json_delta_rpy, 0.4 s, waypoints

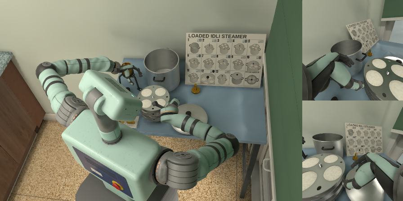R 432 87 160, 15 60 -79, 97 -22 2, 29, tips 13 11 104, 13 68 106, 5 37 62. L 478 311 192, -6 -59 -80, -100 4 4, 57, tips 13 -6 105, 17 -74 105, 3 -76 106. Base. Camera -326 -490 1412, 46 42 -78, 55 -83 -12

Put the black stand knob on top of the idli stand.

{"right": {"position": {"x": 0.2, "y": 0.0, "z": 0.1}, "thumb": {"thumb_x": 0.2, "thumb_y": -0.1, "thumb_z": 0.0}, "index": {"index_x": 0.0, "index_y": -0.1, "index_z": 0.0}, "middle": {"middle_x": 0.0, "middle_y": 0.0, "middle_z": 0.4}}, "left": {"position": {"x": 1.8, "y": 18.5, "z": 0.7}, "rotation": {"roll": 4.0, "pitch": 5.7, "yaw": 15.3}, "grip": 0.63, "thumb": {"thumb_x": 0.0, "thumb_y": -1.8, "thumb_z": 0.0}, "index": {"index_x": 0.0, "index_y": 3.0, "index_z": 0.0}, "middle": {"middle_x": 0.0, "middle_y": 4.9, "middle_z": 0.0}}}
